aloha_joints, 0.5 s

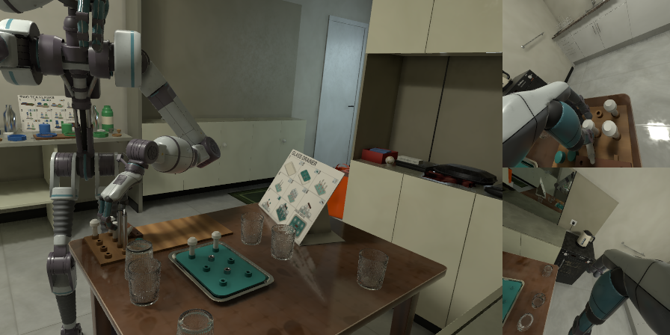R joints 107 13 -63 96 57 -109 70, 683 123 621, 0 0 -100, 100 0 0, 119, tips 21 -14 152, 30 130 154, 6 130 155. L joints 10 40 -24 130 34 -67 3, 449 146 78, -1 1 -100, -77 64 1, 20, tips 22 -38 153, 34 -80 155, 9 -78 154. Torso joints 537. Base. Camera 1634 207 572, -92 31 -24, 30 95 7
[0.174, 0.705, -0.414, 2.265, 0.593, -1.177, 0.048, 0.17, 0.022, -0.038, 0.153, 0.034, -0.080, 0.155, 0.009, -0.078, 0.154, 1.866, 0.225, -1.108, 1.682, 0.999, -1.894, 1.223, 1.00, 0.021, -0.014, 0.152, 0.030, 0.130, 0.154, 0.006, 0.130, 0.155, 0.537, 0.000, 0.000, 0.000]

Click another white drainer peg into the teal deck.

[0.193, 0.712, -0.405, 2.296, 0.609, -1.216, 0.066, 0.04, 0.024, -0.057, 0.147, 0.032, -0.067, 0.152, 0.008, -0.068, 0.151, 1.866, 0.225, -1.108, 1.682, 0.999, -1.894, 1.223, 1.00, 0.021, -0.014, 0.152, 0.030, 0.130, 0.154, 0.006, 0.130, 0.155, 0.537, 0.000, 0.000, 0.000]
